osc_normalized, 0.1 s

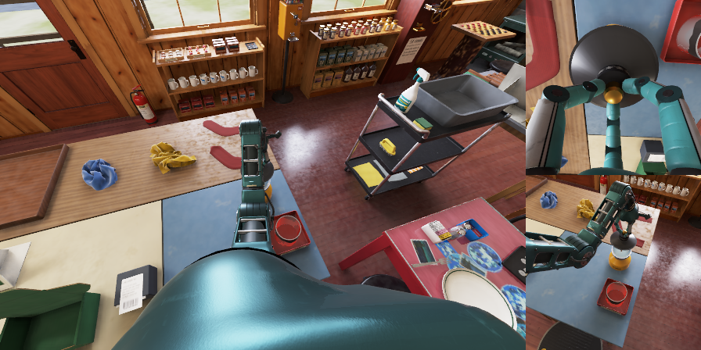R 605 -158 1080, 1 0 -100, -90 44 0, 26, tips 0 -21 152, 19 11 153, -18 11 152. Camera 99 -22 1710, 55 -18 -81, -31 -95 0

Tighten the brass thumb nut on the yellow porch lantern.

[-0.003, 0.001, -0.005, 0.000, 0.000, -0.027, 0.89, 0.000, 0.012, -0.006, -0.016, -0.007, -0.010, 0.015, -0.005, -0.009]
